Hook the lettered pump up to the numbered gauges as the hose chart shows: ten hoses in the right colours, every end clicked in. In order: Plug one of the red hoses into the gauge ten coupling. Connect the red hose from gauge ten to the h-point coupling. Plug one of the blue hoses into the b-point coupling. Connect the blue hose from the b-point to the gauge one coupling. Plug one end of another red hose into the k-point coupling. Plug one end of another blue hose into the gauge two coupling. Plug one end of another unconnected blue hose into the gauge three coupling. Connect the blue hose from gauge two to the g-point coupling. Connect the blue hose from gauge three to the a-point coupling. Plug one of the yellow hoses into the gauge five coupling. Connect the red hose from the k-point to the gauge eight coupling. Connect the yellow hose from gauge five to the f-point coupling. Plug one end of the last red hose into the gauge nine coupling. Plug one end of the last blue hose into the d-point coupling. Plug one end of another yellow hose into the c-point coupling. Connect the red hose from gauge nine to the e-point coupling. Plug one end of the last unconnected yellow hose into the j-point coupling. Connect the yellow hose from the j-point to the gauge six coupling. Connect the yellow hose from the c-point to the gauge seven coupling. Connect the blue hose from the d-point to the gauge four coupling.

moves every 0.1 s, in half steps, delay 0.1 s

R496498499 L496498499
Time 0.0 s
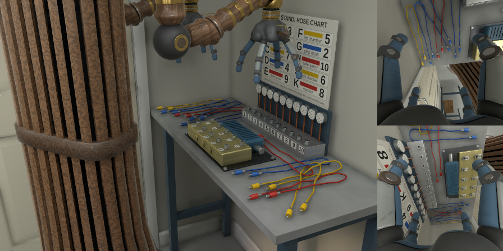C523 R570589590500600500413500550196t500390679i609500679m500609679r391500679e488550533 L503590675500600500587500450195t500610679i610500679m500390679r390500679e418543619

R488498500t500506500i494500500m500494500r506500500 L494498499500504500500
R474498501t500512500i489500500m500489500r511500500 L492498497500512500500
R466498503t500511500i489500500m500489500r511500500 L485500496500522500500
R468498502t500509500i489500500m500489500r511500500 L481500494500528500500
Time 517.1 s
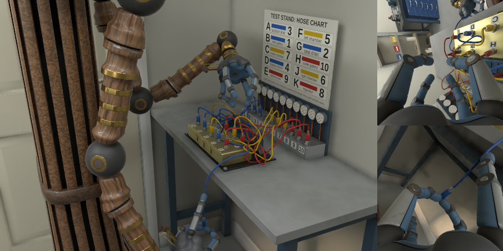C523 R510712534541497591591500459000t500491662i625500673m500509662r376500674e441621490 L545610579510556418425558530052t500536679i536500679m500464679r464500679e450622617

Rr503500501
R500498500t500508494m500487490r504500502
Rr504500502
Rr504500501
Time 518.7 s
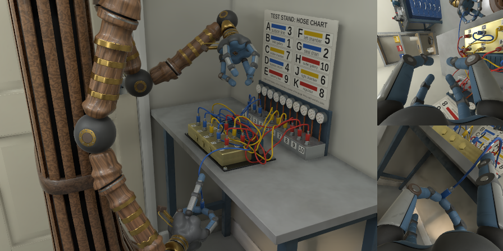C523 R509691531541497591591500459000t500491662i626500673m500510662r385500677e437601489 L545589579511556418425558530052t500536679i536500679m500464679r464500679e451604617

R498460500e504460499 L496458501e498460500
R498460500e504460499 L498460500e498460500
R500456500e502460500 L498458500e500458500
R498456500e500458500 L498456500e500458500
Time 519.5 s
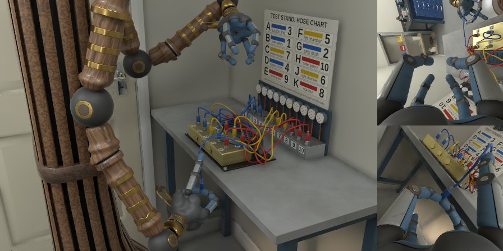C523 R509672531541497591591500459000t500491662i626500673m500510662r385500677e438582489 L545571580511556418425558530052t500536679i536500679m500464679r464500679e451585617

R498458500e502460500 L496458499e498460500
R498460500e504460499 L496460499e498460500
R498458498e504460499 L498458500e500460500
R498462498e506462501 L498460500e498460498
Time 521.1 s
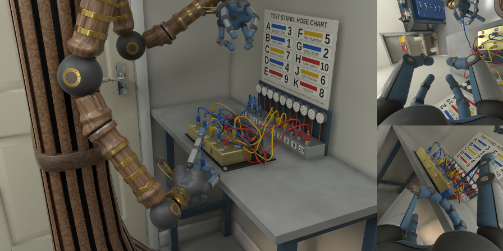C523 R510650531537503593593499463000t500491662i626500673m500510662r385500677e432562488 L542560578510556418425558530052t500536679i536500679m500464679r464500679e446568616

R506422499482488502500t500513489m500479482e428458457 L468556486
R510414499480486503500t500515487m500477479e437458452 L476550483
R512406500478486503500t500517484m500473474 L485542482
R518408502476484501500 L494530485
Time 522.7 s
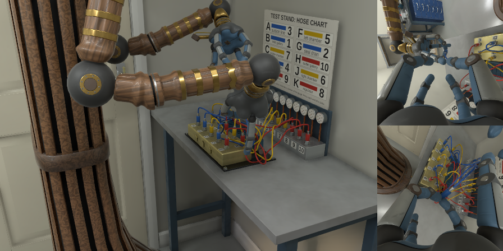C523 R541611539491571570599500513000t500491662i626500673m500509662r385500677e444562468 L537579569510556418425558530052t500536679i536500679m500464679r464500679e431570611

Rt500511490i501500499m500482484r504500501 L497508490
Rt500508494m500487490 L501520480
Rr501500501 L504534467
Ri505500497r498500500 L504544457
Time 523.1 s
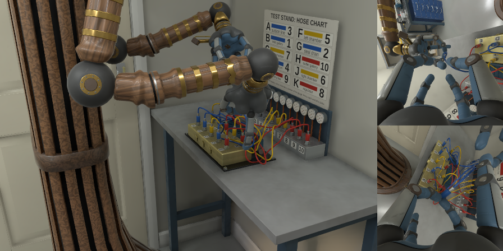C523 R540609540491571570599500513000t500491662i623500675m500509662r388500678e444562468 L537583565510556418425558530052t500536679i536500679m500464679r464500679e430570611

L504548451
L503542459
L500530468
L499518480
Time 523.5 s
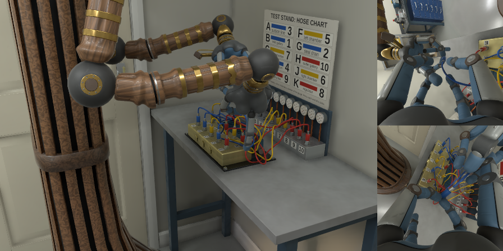C523 R540609540491571570599500513000t500491663i628500672m500509663r386500678e444562468 L539593556510556418425558530052t500536679i536500679m500464679r464500679e429570610

Rt500508493i501500499r499500499 L499508492
L498502498
hold
hold
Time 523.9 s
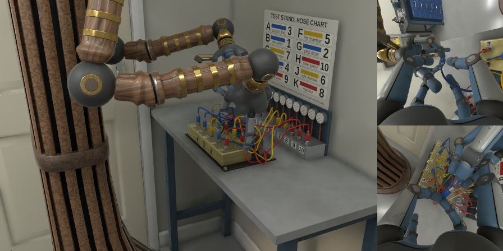C523 R540609540491571570599500513000t500491662i625500673m500510663r385500677e444562468 L539595553510556418425558530052t500536679i536500679m500464679r464500679e428570610

L498514488t500498500i497500499m500501500r501500500
L499528474t500495500i494500499m500504500r504500500
L500530472t500495500
L501526474t500495500i495500500m500504500r504500500
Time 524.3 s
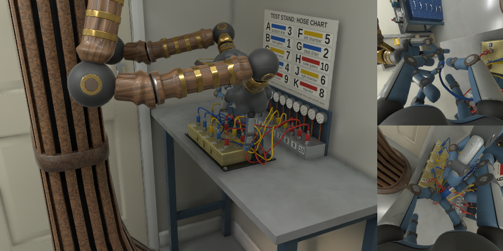C523 R540609540491571570599500513000t500491663i624500674m500510663r385500677e444562468 L539599550510556418425558530047t500533679i532500679m500466679r466500679e428570609

L499518480t500495500i496500500m500504500r504500500
L498512488t500495500i496500500m500504500r504500500
Lt500495500i495500500m500504500r504500500
L496500501t500495500i495500500m500505500r505500500
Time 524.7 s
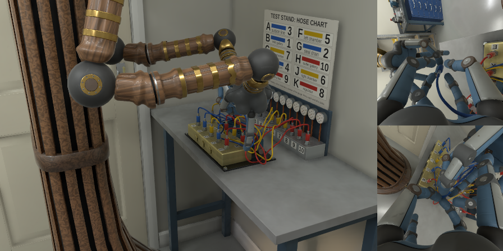C523 R540609540491571570599500513000t500491663i624500674m500510663r385500677e444562468 L540603546510556418425558530036t500527679i528500679m500471679r470500679e428570609

Lt500495500i495500500m500505500r505500500
Lt500495500i495500500m500505500r505500500
Lt500495500i495500500m500505500r505500500
Lt500495500i495500500m500505500r505500500
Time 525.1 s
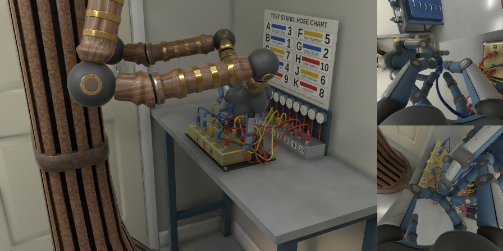C523 R540609540491571570599500513000t500491663i624500674m500510663r385500677e444562468 L539603546510556418425558530025t500520679i522500679m500476679r476500679e428570609

Lt500495500i495500500m500505500r505500500
Lt500495500i495500500m500505500r505500500
Lt500495500i495500500m500505500r505500500
Lt500500499i494500500m500505500r505500500
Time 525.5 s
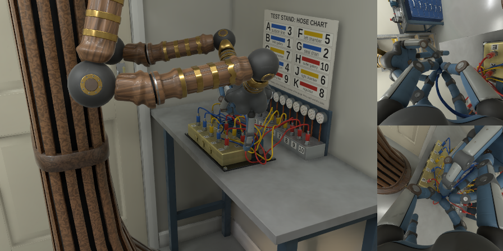C523 R540609540491571570599500513000t500491663i624500674m500510663r385500677e444562468 L539603546510556418425558530014t500515680i517500679m500481679r481500679e428570609

L498498500t500501499i499500499m500503500r506500500
Lm500501499r503500500
Lt500486493i482500489m500516490r516500490
Lt500477487i469500480m500528481r527500480
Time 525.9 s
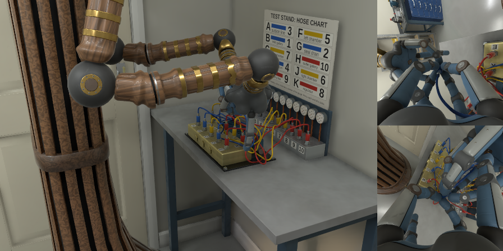C523 R540609540491571570599500513000t500491663i624500674m500510663r385500677e444562468 L539603546511556418425558530013t500516679i516500679m501483679r485500680e428570609

Lt500476486i467500478m499530479r530500478
Lt500478487
hold
Rt500510491m500484486 Lm500530480
Rt500512490m500481484
Rt500514488m500479481
Rt500511490i504500498m500482485
Rt500504497i501500499m500494495
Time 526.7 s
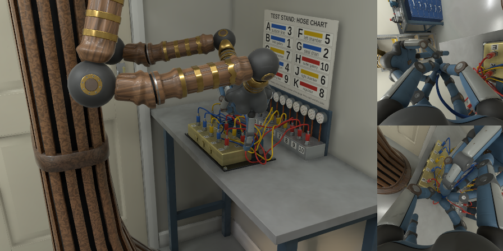C523 R540609540491571570599500513000t500491663i624500674m500510663r385500677e444562469 L539603546510556418425558530008t500512678i514500679m500484678r486500678e428570609

R498500500t500499500i499500500m500501500 Lt500478485i467501476m501532477r531501477
R498502498t500498500i499500501 Lt500475483i463501473m501536474r535501473
R497504496t500497500m500502500 Lt500479487i469501479m501530480r529501479
R498512484t500497500m499503500
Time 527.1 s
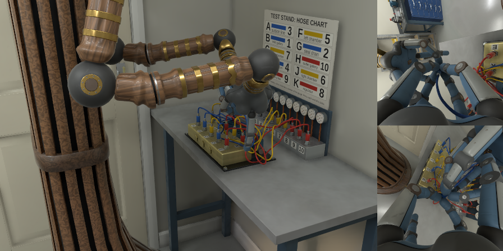C523 R540609540491571570599500513001t500490662i625500674m501511663r385500677e445562469 L539603546510556418425558530008t500512678i514500679m500485678r486499678e428570609

R502518467t500494500i505500497m499506500r491500496
R506500451t500493500i512500492m500508500r481500489
R506476441i510500493m500506500r480500488
R506466441i513500490r481500488e507500493
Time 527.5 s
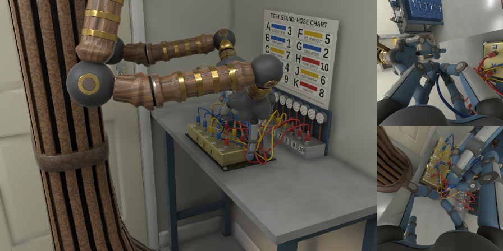C523 R541610531491571570599500513014t500483662i632500669m500517662r373500671e444562468 L539603546510556418425558530008t500513679i514500679m500485678r486499678e428570609

R505466447r486500490e509500495
R505474461i507500494r491500493e510502501
R502482473i505500496
R500490488i505500496r495500496
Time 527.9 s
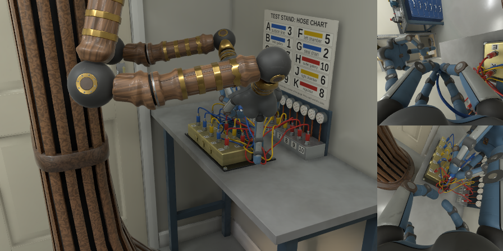C523 R543604520491571570599499513018t500482662i639500664m500519662r358500661e445562467 L539603546511556418425558530008t500513679i514500679m500485678r486499678e428570609

R497494496i508500493
R496496499i505500495r496500496
Rr499500499
hold
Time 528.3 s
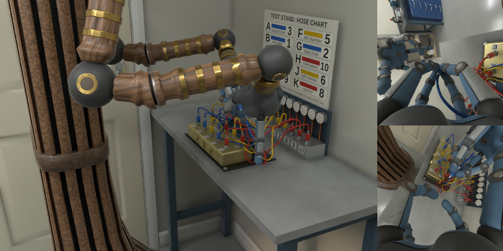C523 R543603519491571570599500513018t500482662i645500658m500519662r354500658e445562467 L539603546510556418425558530008t500513679i514500679m500485678r486499678e428570609

Li469500479r530502479
R500496498 L498498502500498500500
R502488486 L501498508502492502500
R506478471e514498486 L504496516505486505500
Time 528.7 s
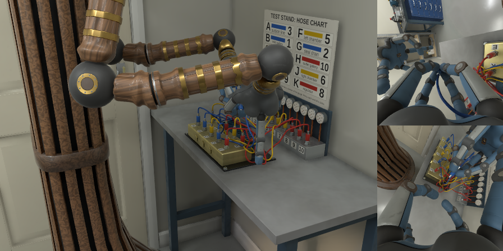C523 R543602518491571570599500513018t500482662i646500657m500519662r354500658e445562467 L540603546511556418424558529008t500513679i514500679m500485678r486500678e428570609

R507474465e516494470 L509496521505480509500
R507474463e517490463 L511494525506474513500
R509474462500500500500e517488459 L512496529508470515500t500478485i467500476m501532478r532502476
R509472462e516486455 L514496528508468513500t500475483i463500473m501535475r535502473
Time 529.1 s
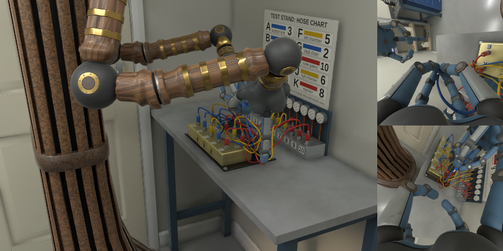C523 R545597510491571570599500513018t500482662i646500657m500519663r354500658e448561462 L543602551520561424415550518008t500513679i514500679m500485678r486500678e425571609

R507472463e514482454 L514494528508468513500t500472480i459500468m500539470r538500470
R507474465e511478450 L514494528510470515500t500471479i458500466m500541468r540500468
R508476467e511476446 L514494530510470515500
R506480473e509476450 L514494530508470515500
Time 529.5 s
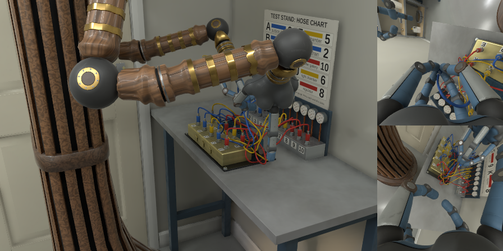C523 R548591501491571570599500513018t500482662i646500657m500519663r354500658e451557451 L547602558530569434408539500008t500512678i514500679m500485678r486499678e423570608

R502488484e506484469 L516496530508468513500
L516496532510468513500
L515498534510470515500
L515498536508470515500
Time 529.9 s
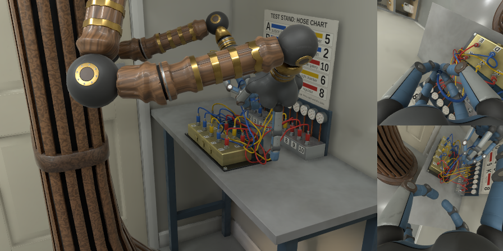C523 R549589498491571570599500513018t500482662i646500657m500519663r354500658e452554444 L551602565536577447407530479008t500512678i514500679m500485678r486499678e424571608

R498498502 L517500538508470515500
L517504540510470515500
L518504542510470515500
L518506546508470515500
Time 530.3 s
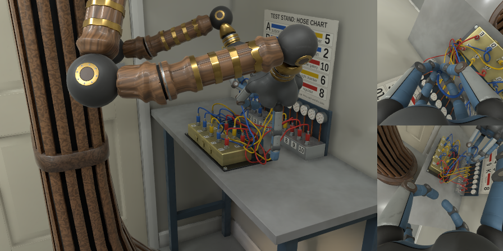C523 R549589498491571570599500513018t500482662i646500657m500519663r354500658e452554444 L556603574537584461411521459008t500512678i514500679m500485678r486499678e428571609

L519510552508468513500
L520512556510468513500
L520516562510470515500
L523518568510470515500
